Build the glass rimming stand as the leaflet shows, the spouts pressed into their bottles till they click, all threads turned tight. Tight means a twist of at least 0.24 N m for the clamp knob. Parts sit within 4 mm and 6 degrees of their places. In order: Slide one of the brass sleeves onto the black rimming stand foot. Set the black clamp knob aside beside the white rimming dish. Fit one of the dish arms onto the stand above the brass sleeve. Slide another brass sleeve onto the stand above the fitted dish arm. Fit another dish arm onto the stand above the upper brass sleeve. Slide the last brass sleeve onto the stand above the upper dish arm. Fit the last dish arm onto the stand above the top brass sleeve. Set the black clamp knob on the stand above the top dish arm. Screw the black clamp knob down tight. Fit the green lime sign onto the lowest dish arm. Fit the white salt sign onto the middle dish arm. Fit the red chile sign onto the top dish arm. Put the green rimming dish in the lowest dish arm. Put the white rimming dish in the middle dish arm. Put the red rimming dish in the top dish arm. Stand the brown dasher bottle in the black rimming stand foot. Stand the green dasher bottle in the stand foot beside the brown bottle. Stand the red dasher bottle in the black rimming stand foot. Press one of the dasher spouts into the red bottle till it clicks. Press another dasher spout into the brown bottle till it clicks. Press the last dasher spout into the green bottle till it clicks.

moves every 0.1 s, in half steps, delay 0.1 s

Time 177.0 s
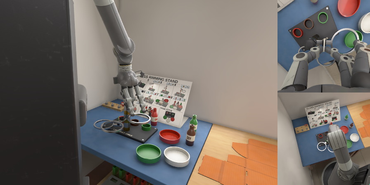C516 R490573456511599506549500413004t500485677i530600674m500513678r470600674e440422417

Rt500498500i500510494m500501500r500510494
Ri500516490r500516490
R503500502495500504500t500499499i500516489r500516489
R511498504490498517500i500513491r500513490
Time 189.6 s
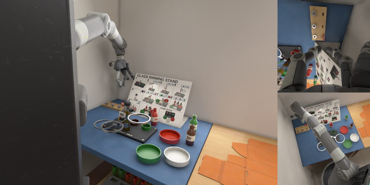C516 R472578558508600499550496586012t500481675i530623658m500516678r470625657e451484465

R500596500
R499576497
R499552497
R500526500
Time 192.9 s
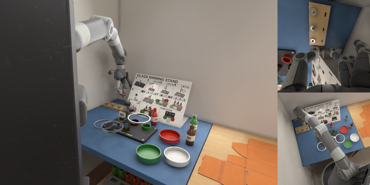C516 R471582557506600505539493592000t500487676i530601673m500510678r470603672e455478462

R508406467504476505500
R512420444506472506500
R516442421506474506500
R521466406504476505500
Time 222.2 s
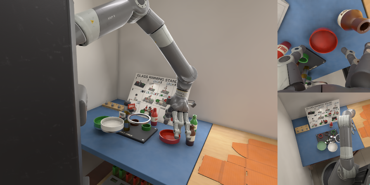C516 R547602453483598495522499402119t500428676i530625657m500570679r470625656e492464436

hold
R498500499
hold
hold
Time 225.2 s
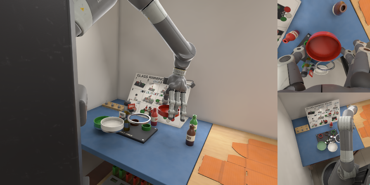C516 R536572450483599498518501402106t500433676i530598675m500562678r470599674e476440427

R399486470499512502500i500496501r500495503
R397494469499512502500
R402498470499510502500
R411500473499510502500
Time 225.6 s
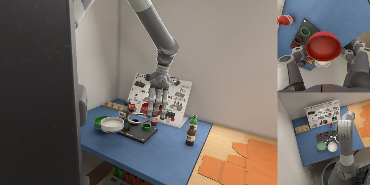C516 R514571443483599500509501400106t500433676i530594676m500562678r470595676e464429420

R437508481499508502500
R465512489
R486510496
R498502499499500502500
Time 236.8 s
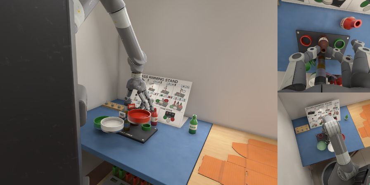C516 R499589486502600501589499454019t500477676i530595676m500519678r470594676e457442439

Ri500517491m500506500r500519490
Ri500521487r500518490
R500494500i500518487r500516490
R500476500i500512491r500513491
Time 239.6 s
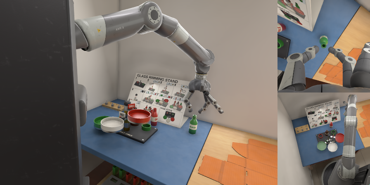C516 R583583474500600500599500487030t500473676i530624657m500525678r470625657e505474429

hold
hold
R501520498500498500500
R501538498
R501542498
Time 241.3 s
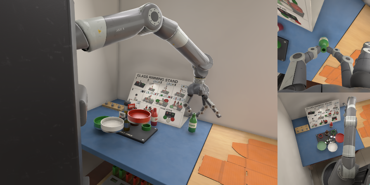C516 R579587474500600500599500488014t500480676i530619662m500517677r470619662e503472429

R408474499i500492506r500492506
R403482499499500502500i500492505r500492506
R401488499r500492505
R402488498i500499500r500492505
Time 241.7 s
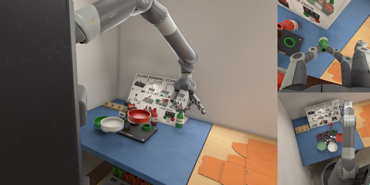C516 R558582474500600500599500488014t500480675i530605672m500517677r470610669e491454429

R399488498i500503498r500492505
R399488498r500492505
R402488498
R403488499
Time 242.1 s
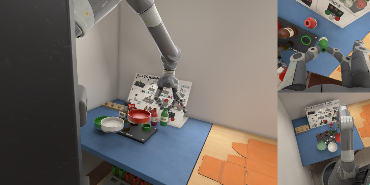C516 R535580473500600500599500488014t500480675i530604673m500517677r470600674e479443428

R406488498
R415490498
R442500500
R469510501e496496500
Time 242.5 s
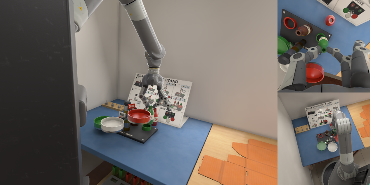C516 R517578472500600500599500488014t500480675i530605672m500517677r470599675e469436427

R488510500
hold
hold
hold
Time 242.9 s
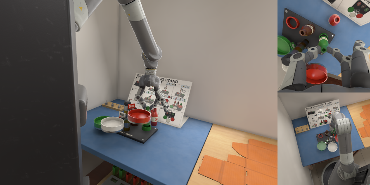C516 R516580472500600500599500488014t500480675i530605672m500517677r470599675e469436427

hold
hold
hold
R499508502499500497500
R499520502500502496500
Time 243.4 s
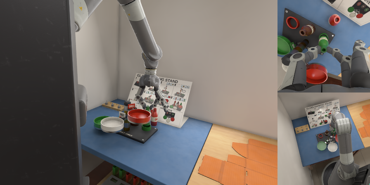C516 R516580472500600500599500488014t500480675i530605672m500517677r470599675e469437428

R497526501499502497500
R500524500
R500524500
R500522500
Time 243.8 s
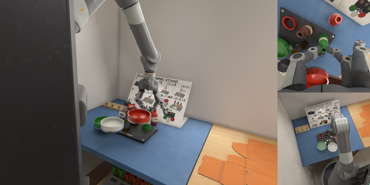C516 R516586473502600499599498487014t500480675i530605672m500517677r470599675e470440431

R500512500
hold
hold
hold
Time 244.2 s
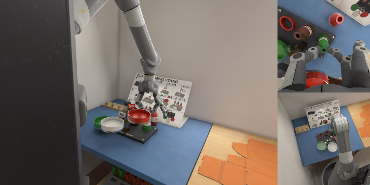C516 R516588473502600500599498487014t500480675i530605672m500517677r470599675e471440431

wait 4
Rt500506498i500502499m500490497
R500500500t500499500i500501500m500499500
Rt500498500m500501500
Rt500497500m500503500
Rt500497500m500504500
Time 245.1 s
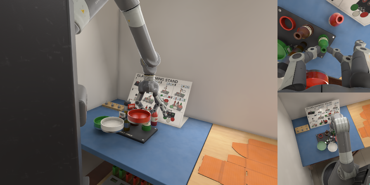C516 R516588473502600500599498487018t500478676i530605672m500519678r470599675e471440431

Rt500495500i500506496m500505500r500507496
Ri500512491m500505500r500514491
Ri500509493r500515491
R501486503t500498500i500513490r500514490
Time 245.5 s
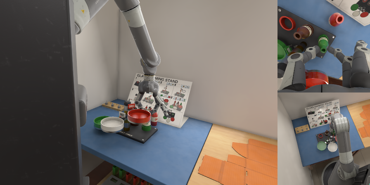C516 R516588473502600500599498487028t500473676i530610669m500525678r470611668e471440431

R503466506i500513490r500513490
R518462529i500510492
R537472559i500505496r500506495
R549486578499500502500i500504496r500503497
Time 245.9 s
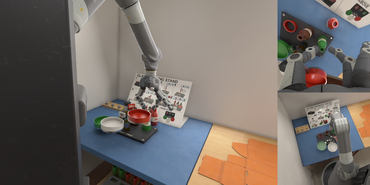C516 R520581479502600500599498487030t500472676i530621660m500525678r470623659e470441432

R552494582500500504500
R539504560i500503497
R522516534r500503497
R510516515r500504496
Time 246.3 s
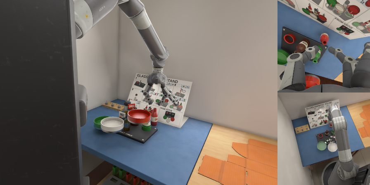C516 R528582493499600499599500487030t500472676i530624657m500525678r470622660e475450439

R501508505
hold
hold
hold
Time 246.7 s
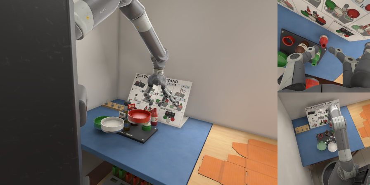C516 R528583494500600499599500487030t500472676i530624657m500525678r470622660e475451439

hold
hold
R501518498
R501538498501498498500
R500544500
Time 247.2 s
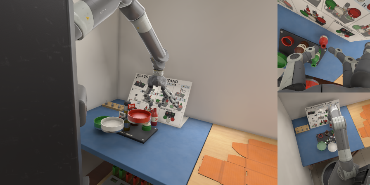C516 R529587493500600500599500487030t500472676i530624657m500525678r470622660e476453440

R500536500t500504500m500497500r500503497
R500520500m500496500
Rt500504500m500496500
R500500500t500504500m500496500
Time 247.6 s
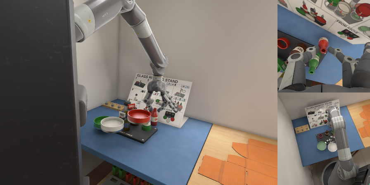C516 R529592494500600500599500488023t500476676i530624657m500522678r470621660e477456442

Rt500504500m500496500
Rt500504500m500496500
Rt500499500m500496500
R500496500t500502499i500500501m500496498r500503497
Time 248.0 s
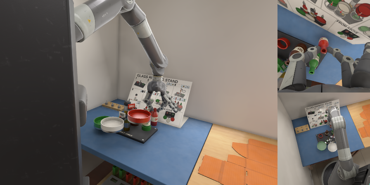C516 R529592494501600500599499488018t500478676i530624657m500519678r470621660e477456442

R498478499t500507497i500494505m500489495r500500499
R498454499t500514495i500493506m500483492r500496503
R500424500i500490508m500483493r500494505
R500402500i500494505r500495504e484450468
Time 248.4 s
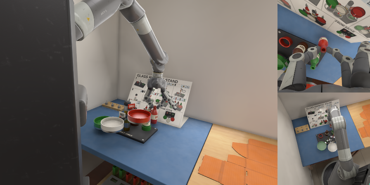C516 R528583494501600500599499488014t500480675i530614666m500517677r470614666e475450439

R496394500i500496503r500496503
R489398498499494502500i500498502m500483493r500496502
R467408501499482502500r500497502
R442422503499472502500
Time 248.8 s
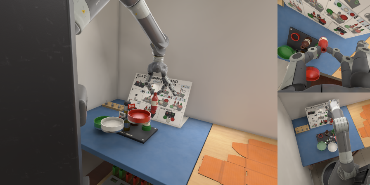C516 R525561494500600501600500494014t500480675i530609669m500517677r470609670e469439430

R419450503497460501500i500499501r500495503
R403478503497450501500r500496502
R397494504497448501500
R396498503500446500500r500496502
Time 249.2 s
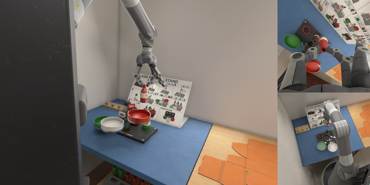C516 R505554494501600500596499529014t500480675i530608670m500517677r470605672e460430425

R396506503500448500500r500495503
R401516502499450502500
R419546503499458502500
R442574503500472500500
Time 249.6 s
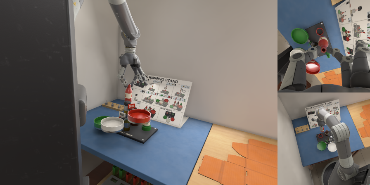C516 R484559494501600500578499562014t500480675i530608670m500517677r470600674e454428423

R468588502500484500500
R488586500
R498566499
R501542498e517522519
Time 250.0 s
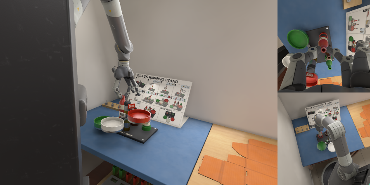C516 R479577495501600500573500568014t500480675i530608670m500517677r470600675e456435432

R500518500500500500500
hold
hold
hold
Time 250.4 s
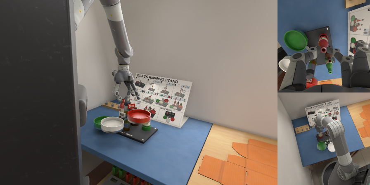C516 R479580495501600500573500568014t500480675i530608670m500517677r470600675e457436433

R501500498
hold
hold
hold
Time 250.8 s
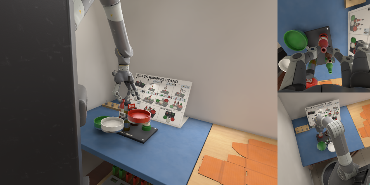C516 R480580495501600500573500568014t500480675i530608670m500517677r470600675e457436433

R498508499503500499500
R498518496505500499500
R499524497
R500524500
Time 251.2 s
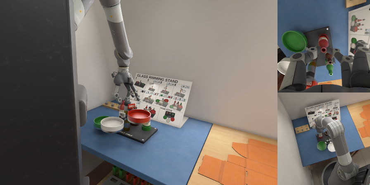C516 R479583494501600502573498568014t500480675i530608670m500517677r470600675e458437434

R499524502
R500522500
R501512498
R500502500
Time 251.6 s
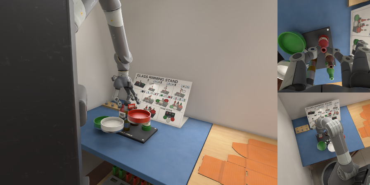C516 R479588494501600502573498568014t500480675i530608670m500517677r470600675e459440437

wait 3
Rt500506498m500491497
R500500500t500501500m500499500
Rt500498500m500501500
Rt500497500m500502500
Rt500496500m500503500
Rt500496500m500504500
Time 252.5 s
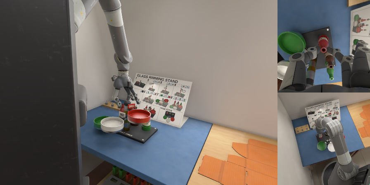C516 R479588494501600502573498568019t500477675i530608670m500519677r470600675e459440437

Ri500502499r500503498
Rt500498500i500509493m500503500r500513492
R500494500t500498500i500507494m500503500r500515491
R500476500m500502501r500515490
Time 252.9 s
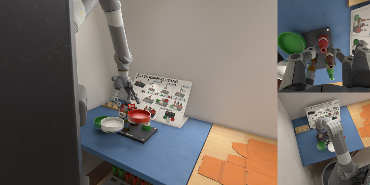C516 R479588494501600502573498568026t500474675i530611668m500523677r470607670e458439437

R500454500i500513489m500502501r500511491
R500430504i500514489r500508494
R497418517500494500500t500504500m500496500r500507494
R492436549501480498500i500508493m500495500
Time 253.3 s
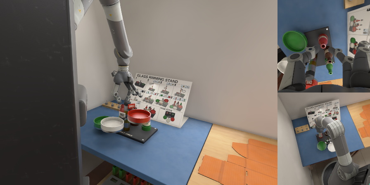C516 R479576495501600503573497568029t500473676i530619662m500525678r470619662e455432430

R485462580499468497500m500495500
R482482596498462499500t500499500m500499500
R483486599501460498500t500507498i500500499m500488496r500499501
R484486598503462499500t500503500i500502498m500498500r500500499
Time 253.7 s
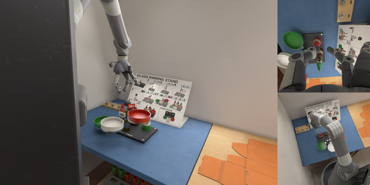C516 R476567513502600503554496584021t500476675i530622659m500520678r470624657e455438436

R482484596503462499500t500508498i500501499m500488496r500499501
R483486599504460498500t500500501i500505496m500504502r500501499
R483494595504462498500r500504496
R487522573504470500500r500503497
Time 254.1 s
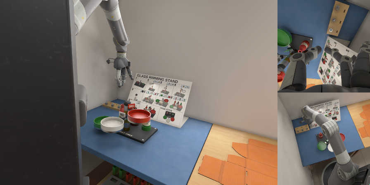C516 R472564535502600505526495596010t500481675i530622659m500514677r470622659e456450447

R491556550504480500500t500498501r500503497e517560538
R496582526503490499500
R500594507m500501500r500504496
R500594500
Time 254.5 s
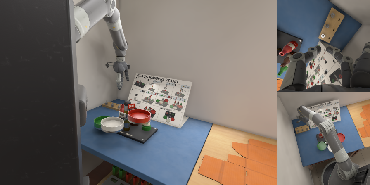C516 R470578544501600506512494599016t500479676i530625657m500518678r470622659e458463455

R501586498
R501564498
R499540497
R499516497
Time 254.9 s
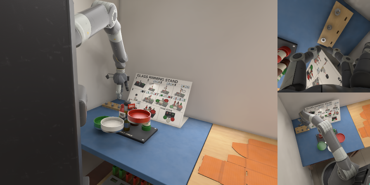C516 R470594545501600506513494599017t500479676i530625657m500519678r470622659e459471458

hold
hold
hold
hold
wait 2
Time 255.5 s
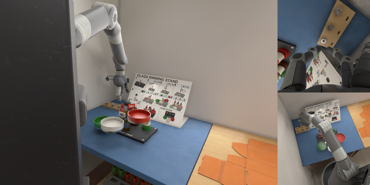C516 R470595544501600507513493599017t500479676i530625657m500519678r470622659e459471458

R495514504
R491528507
R491540504r500503497
R495540504r500504496
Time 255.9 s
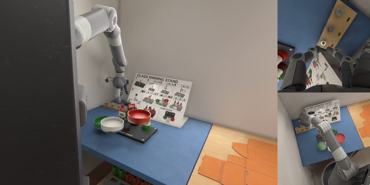C516 R469601545501600507513493599017t500479676i530625657m500519678r470622659e458475460

R497536501
R499526502t500504500m500496500r500503497
R500514500t500505500m500495500
R500504500t500505500m500495500
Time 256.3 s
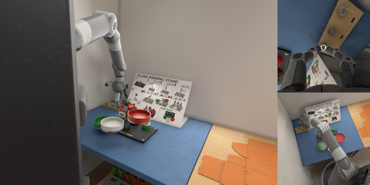C516 R468607545501600507513493599012t500481676i530625657m500516678r470621660e458479462

Rt500505500m500495500
Rt500505500m500495500
R500500500t500505500m500495500
Rt500502499i500499501m500496498r500503497
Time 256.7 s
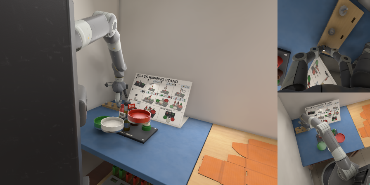C516 R468607545501600507513493599004t500485676i530625657m500513679r470621660e458479462

Rt500504498i500497503m500492496r500501499
R500496500t500507496i500493506m500488494r500496503
R500488500i500491507r500494505
R500478500t500508497i500492507m500488495r500493505
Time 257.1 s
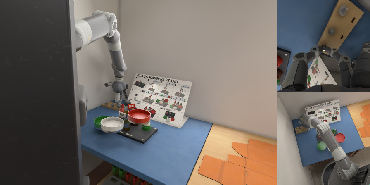C516 R468606545501600507513493599003t500486676i530618662m500512678r470615666e458478461

R500470500i500492506r500495503
R500462500i500492505r500496503
R498454499i500492505r500494504
R500430500i500492505r500494504
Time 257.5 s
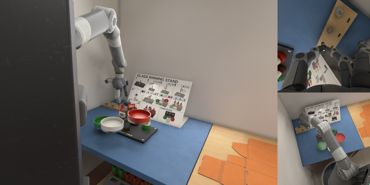C516 R468598545501600507513493599003t500486676i530608669m500512678r470609670e458473459

R500412496i500492505r500498501
R505414475i500493504r500499501
R510428452r500498501
R515454428
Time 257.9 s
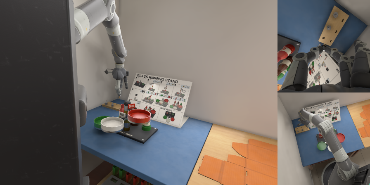C516 R469580540501600508513492599003t500486676i530600674m500512678r470606672e458458452

R519476409i500497501r500501499
R520486403r500499500e519440444
R520486403
R519488402i500497501r500496502
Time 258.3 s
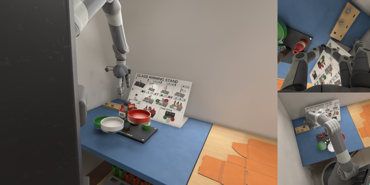C516 R474575519501600508513492599003t500486676i530597675m500512678r470603673e461443439

R518488404r500496502
R517488408
R517490417r500496502
R511500442
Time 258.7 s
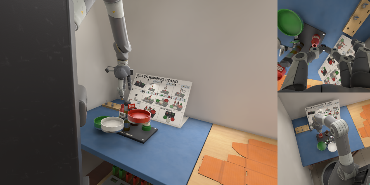C516 R478573499501600508513492599003t500486676i530595676m500512678r470599675e462433427

R507510469
R503510488
R502502497497500501500
hold
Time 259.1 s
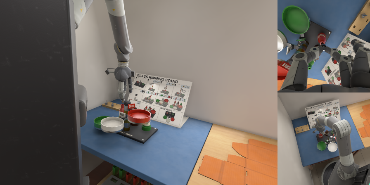C516 R479574495501600507513493599003t500486676i530595676m500512678r470598675e462432425

R500500500
hold
hold
hold
R498510499
